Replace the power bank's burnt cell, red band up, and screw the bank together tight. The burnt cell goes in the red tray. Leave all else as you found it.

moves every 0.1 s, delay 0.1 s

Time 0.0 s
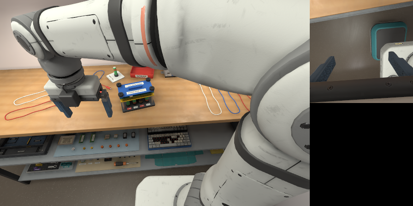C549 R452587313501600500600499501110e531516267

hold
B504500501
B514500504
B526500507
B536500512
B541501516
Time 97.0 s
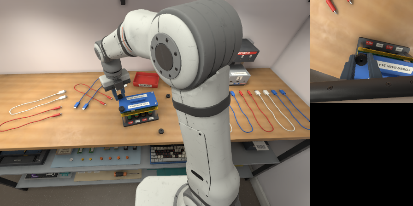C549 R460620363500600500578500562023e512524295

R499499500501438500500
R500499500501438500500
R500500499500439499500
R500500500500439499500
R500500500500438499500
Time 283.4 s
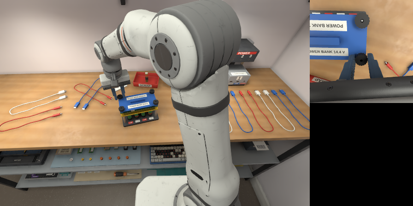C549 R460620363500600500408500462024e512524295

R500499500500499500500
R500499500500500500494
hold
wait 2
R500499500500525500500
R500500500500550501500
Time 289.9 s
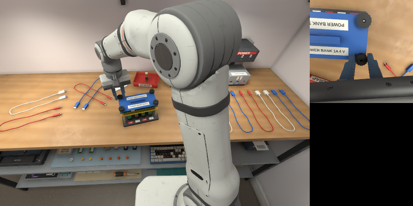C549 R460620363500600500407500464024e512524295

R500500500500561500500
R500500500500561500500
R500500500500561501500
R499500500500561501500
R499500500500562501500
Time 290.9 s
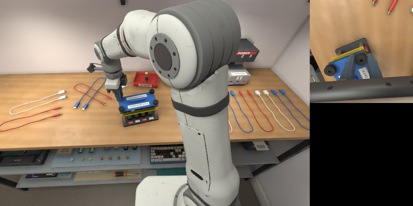C549 R461620363501600500527500596024e512525295

R499500501500561501500
R499500501500561501500
R499500501500562501500
R499500501500562501500
R500500501500561501500
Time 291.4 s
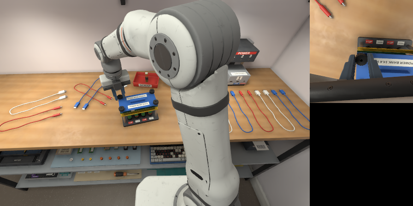C549 R460620363501600500596499528024e512525296

R500500501501561501500
R500500501501562501500
R500500501500562501500
R500500501500562501500
R500500501500561501500
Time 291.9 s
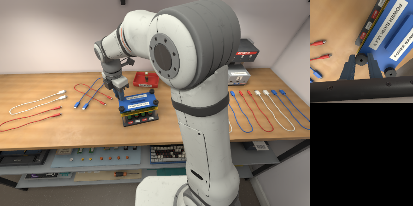C549 R460620363500600500567500426024e512525296

R500500501500561501500
R500500501500557501510
R500500501501535500509
R500500500501508500500
R500499499500476500500
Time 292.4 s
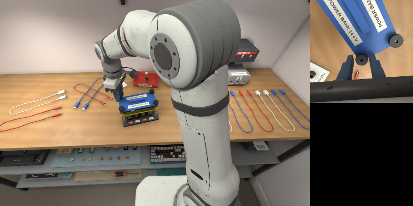C549 R460620363500600500477500403034e512525295

R501499500500452500500
R500500500500441499500
R500500500500439499500
R500500500500439500500
R500500500500440500500
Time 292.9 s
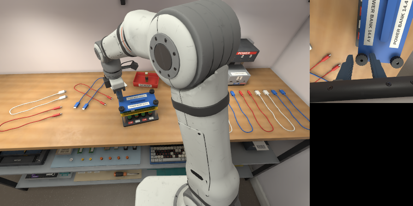C549 R460620363500600500552500415033e512525295

R500500499500440500500
R500500500500439500500
R500500500501439500500
R500500500501439499500
R500499500500439499500
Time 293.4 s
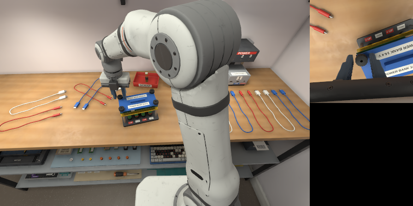C549 R460620363499600500598500519033e512524295

R500500500500439499500
R500500500500439500500
R500500499500439500500
R500499500500440500500
R500500500501440500500
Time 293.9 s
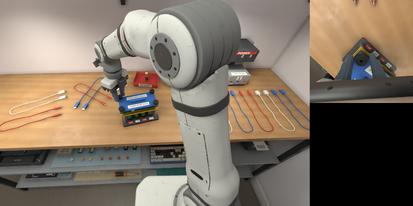C549 R460620363500600500526500597033e512525295

R500500500501439500500
R501500500501439499500
R500500500500439499500
R500500500500439499500
R500499500500439500500
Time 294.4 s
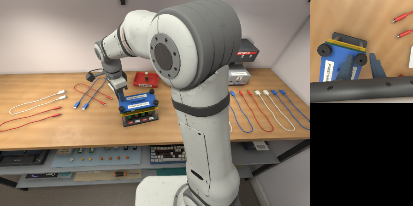C549 R460620363500600500433500574033e512525295

R500499500500439500500
R500500500501439500500
R500500500501443500486
R500500500500463500500
R500500500500484500500
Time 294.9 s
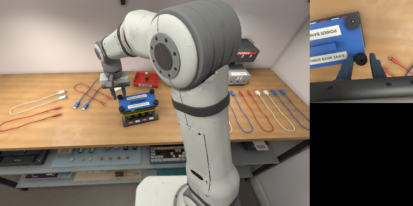C549 R460620363500600500403500475033e512524295

R500500500
hold
R500500500500500500500
R500500500500500500495
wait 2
R500500500500525500500
R500500500500550500500
